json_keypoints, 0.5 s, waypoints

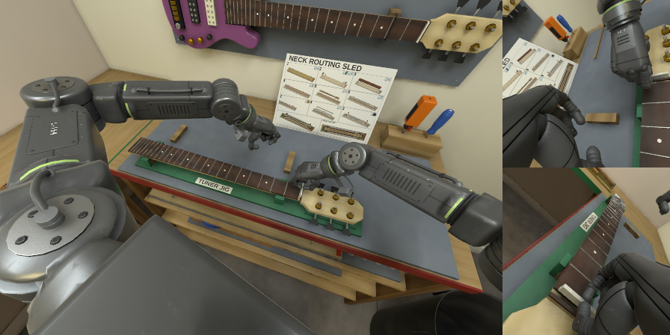R 483 94 83, 0 0 -100, -23 97 0, 0, tips 15 32 90, 16 45 92, 5 38 53, -9 36 47, -18 35 43. L 484 241 184, 0 -1 -100, -82 57 0, 18, tips 14 -18 90, 14 -61 91, 6 -37 62, -9 -34 55, -18 -33 50. Base. Head 33 52. Camera 117 44 619, 51 34 -79, 55 -84 0
{"right": {"points": [482.4, 93.4, 202.7, 485.1, 83.9, 82.7, 480.6, 103.4, 82.7], "thumb": [14.6, 31.6, 89.8], "index": [15.7, 45.3, 91.5], "middle": [5.3, 37.8, 53.2], "ring": [-8.8, 35.6, 47.1], "little": [-18.4, 34.8, 42.7]}, "left": {"points": [483.8, 242.0, 304.3, 468.0, 252.2, 184.2, 499.4, 230.5, 184.3], "thumb": [14.2, -18.0, 90.3], "index": [13.8, -60.8, 91.4], "middle": [5.7, -36.9, 62.0], "ring": [-8.5, -33.8, 55.3], "little": [-18.2, -33.2, 49.7]}, "base": [0.0, 0.0, 0.000], "head": [0.583, 0.909]}

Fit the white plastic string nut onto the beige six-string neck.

{"right": {"points": [480.9, 93.9, 199.9, 484.8, 84.0, 80.0, 480.4, 103.5, 79.9], "thumb": [15.6, 35.8, 87.7], "index": [16.6, 40.8, 89.0], "middle": [5.3, 37.8, 53.1], "ring": [-9.0, 35.8, 47.0], "little": [-18.0, 34.8, 42.6]}, "left": {"points": [483.6, 241.8, 304.4, 467.7, 252.0, 184.3, 499.3, 230.2, 184.4], "thumb": [14.3, -18.0, 90.3], "index": [13.6, -61.0, 91.3], "middle": [5.7, -36.9, 62.1], "ring": [-8.6, -33.9, 55.2], "little": [-18.0, -33.3, 49.8]}}
